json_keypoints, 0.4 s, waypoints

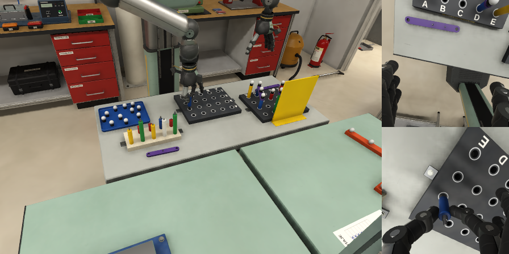R 496 -141 934, -3 7 -100, -51 86 8, 11, tips 0 -17 145, 23 78 145, 0 12 146, -23 78 145. L 414 318 1052, 0 0 -100, 0 -100 0, 126, tips 0 76 145, 23 -74 147, 0 -74 147, -23 -74 147. Base. Camera 1276 -611 1540, -64 40 -65, 50 87 4
{"right": {"points": [499.8, -149.5, 1053.9, 504.2, -153.8, 933.1, 488.5, -127.5, 935.5], "thumb": [0.0, -16.6, 144.6], "index": [23.0, 77.6, 144.7], "middle": [0.0, 11.9, 146.1], "ring": [-23.0, 77.6, 144.7]}, "left": {"points": [414.4, 318.6, 1172.3, 414.1, 245.2, 1052.5, 414.2, 391.3, 1052.1], "thumb": [0.0, 75.7, 144.9], "index": [23.0, -74.0, 146.6], "middle": [0.0, -74.0, 146.6], "ring": [-23.0, -74.0, 146.6]}, "base": [0.0, 0.0, 0.000]}

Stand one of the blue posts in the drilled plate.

{"right": {"points": [500.4, -149.0, 1035.0, 502.2, -148.8, 914.6, 492.0, -131.7, 916.2], "thumb": [0.0, -1.2, 138.1], "index": [23.0, 78.5, 144.7], "middle": [0.0, -11.2, 134.9], "ring": [-23.0, 78.5, 144.7]}, "left": {"points": [414.5, 318.5, 1172.2, 414.2, 245.3, 1052.4, 414.3, 391.4, 1052.1]}, "base": [-0.1, 0.0, 0.000]}
